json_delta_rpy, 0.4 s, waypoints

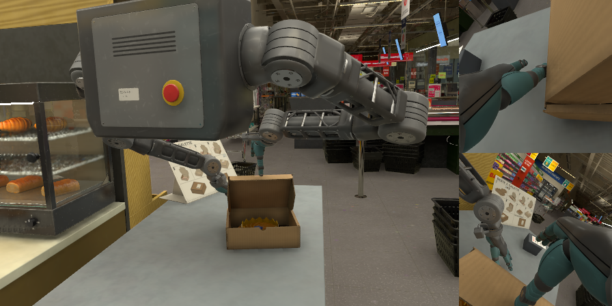R 483 4 1089, 31 21 -93, 78 50 37, 96, tips 15 -13 123, 21 106 124, 4 107 126, -12 106 122. L 577 161 851, -13 10 -99, -81 56 16, 48, tips 69 -88 87, 34 -146 93, 5 -154 101, -23 -148 93. Base. Camera -685 -467 1344, 88 44 -17, 44 -90 -4

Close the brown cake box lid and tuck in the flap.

{"right": {"position": {"x": -11.0, "y": 11.4, "z": -9.0}, "thumb": {"thumb_x": -0.3, "thumb_y": 0.3, "thumb_z": 0.1}, "middle": {"middle_x": -0.2, "middle_y": -1.1, "middle_z": 0.3}, "ring": {"ring_x": 0.0, "ring_y": 0.1, "ring_z": 0.0}}, "left": {"position": {"x": 3.5, "y": -8.6, "z": 0.1}, "rotation": {"roll": 0.0, "pitch": -0.1, "yaw": 0.2}, "thumb": {"thumb_x": 0.4, "thumb_y": -0.5, "thumb_z": 0.2}, "index": {"index_x": -0.8, "index_y": 0.5, "index_z": 0.2}, "middle": {"middle_x": -0.1, "middle_y": -3.1, "middle_z": -4.9}, "ring": {"ring_x": -0.1, "ring_y": -0.3, "ring_z": 0.1}}, "base": {"forward": -0.1, "left": 0.0, "turn_left": 0.0}}
